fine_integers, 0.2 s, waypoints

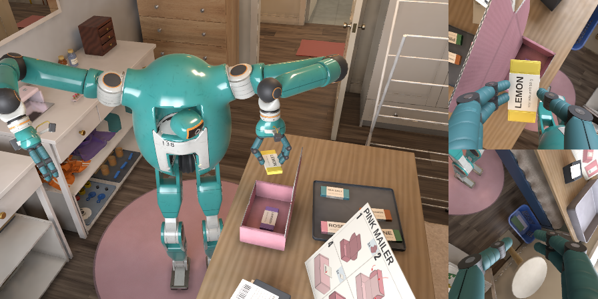R 404 -368 311, 34 35 -87, 72 50 49, 35, tips 0 -27 146, 12 25 147, -12 25 147. L 344 300 270, 14 5 -99, 9 -100 -4, 42, tips 0 30 145, 12 -29 147, -12 -30 146. Base. Camera 1282 114 1061, -78 3 -62, 6 100 -2
40429,-36773,31128,13129,25837,7280,3459,0,-2659,14590,1151,2510,14654,-1152,2510,14654,34406,29982,27030,-30821,-1340,-2180,4246,0,3027,14508,1152,-2906,14653,-1151,-2952,14629,0,0,0

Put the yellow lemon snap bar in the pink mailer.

40428,-36750,31108,12978,25910,7333,3398,0,-2613,14589,1151,2551,14687,-1152,2551,14687,35579,30077,16182,-30916,3228,-2338,2812,0,1392,14032,1152,-1608,14353,-1151,-1651,14330,-61,18,-1
